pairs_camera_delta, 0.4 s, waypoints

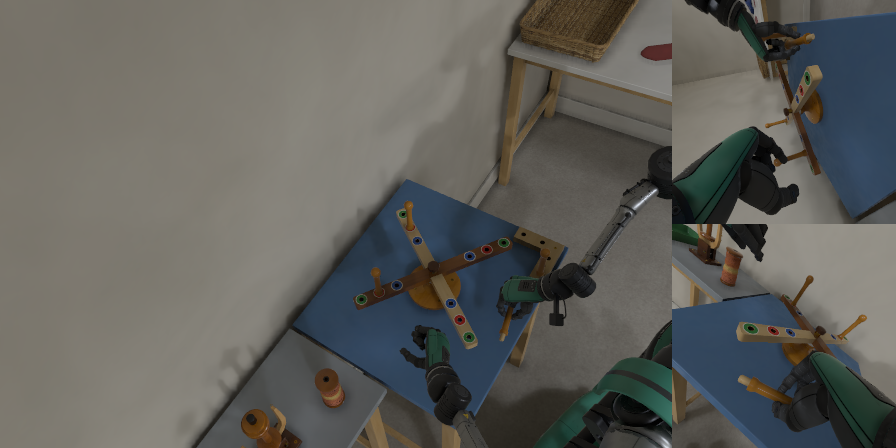R 431 224 1426, 1 63 77, -91 -32 27, 3, tips 15 33 124, 16 58 125, 7 44 66, -10 40 58, -21 39 53. L 171 271 1300, -62 -6 78, -58 71 -41, 19, tips 15 -23 124, 15 -71 126, 6 -43 74, -10 -40 66, -21 -39 59. Base. Camera 1401, -15 -58 -80

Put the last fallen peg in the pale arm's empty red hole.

R: position x=-21 y=-15 z=-27 rotation rx=+13.2 ry=-9.7 rz=-8.4 grip=-3 thumb thumb_x=+1 thumb_y=+11 thumb_z=-3 index index_x=+2 index_y=-10 index_z=-4 middle middle_x=+0 middle_y=+0 middle_z=-3 ring ring_x=-1 ring_y=+1 ring_z=-1 little little_x=+0 little_y=+1 little_z=-2 | L: position x=+0 y=+0 z=+0 thumb thumb_x=+0 thumb_y=+0 thumb_z=+0 index index_x=+0 index_y=+0 index_z=+0 middle middle_x=+0 middle_y=+0 middle_z=+0 ring ring_x=+0 ring_y=+0 ring_z=+0 little little_x=+0 little_y=-1 little_z=-1 | base forward=+0 left=+0 turn_left=+0.0
